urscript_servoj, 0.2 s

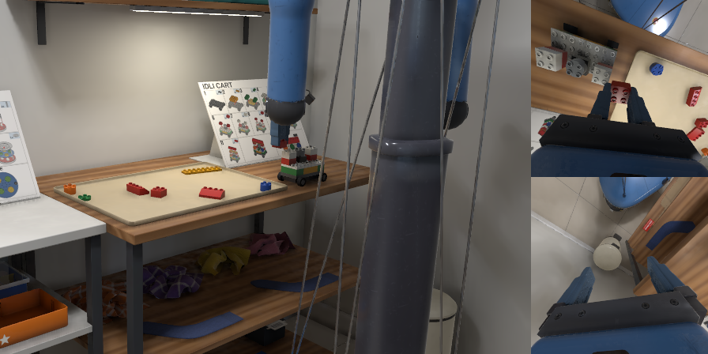R joints 20 -14 122 0 -108 0, 325 -304 115, 0 0 -100, 34 94 0, 94. L joints -21 3 108 0 -111 53, 422 88 132, 0 0 -100, -54 84 1, 30. Torso joints 815. Base. Camera -1282 786 487, 90 -35 -25, -35 -94 4
servoj([0.3441, -0.2488, 2.1239, 0.0002, -1.8763, -0.0007]) # right
rq_move(0) # right
servoj([-0.3594, 0.0490, 1.8796, -0.0040, -1.9320, 0.9245]) # left
rq_move(173) # left
set_torso([0.815])
set_base([0.000, 0.000, 0.0000])

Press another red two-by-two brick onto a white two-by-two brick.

servoj([0.3435, -0.2494, 2.1247, 0.0006, -1.8765, 0.0000]) # right
servoj([-0.4197, 0.0954, 1.8164, -0.0005, -1.9164, 0.8828]) # left
rq_move(255) # left
